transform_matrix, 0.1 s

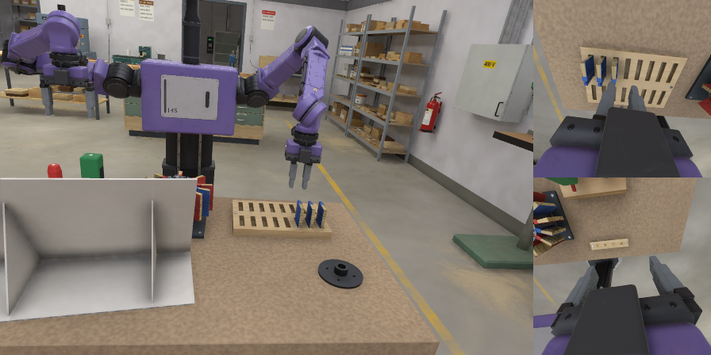R 369 -317 289, 0 0 -100, 0 -100 0, 94. L 525 315 157, -1 -1 -100, -16 -99 1, 27. Base. Camera 1401 19 515, -91 21 -36, 18 98 10
right matrix: 1.000 0.002 0.003 0.369 0.002 -1.000 0.001 -0.317 0.003 -0.001 -1.000 0.289; gripper: 0.094
left matrix: 0.986 -0.164 -0.012 0.525 -0.164 -0.986 -0.008 0.315 -0.011 0.010 -1.000 0.157; gripper: 0.027
base: 0.000 0.000 0.000

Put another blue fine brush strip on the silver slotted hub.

right matrix: 1.000 0.002 0.003 0.370 0.002 -1.000 0.001 -0.318 0.003 -0.001 -1.000 0.289
left matrix: 0.996 -0.087 -0.012 0.529 -0.087 -0.996 0.003 0.334 -0.012 -0.002 -1.000 0.105
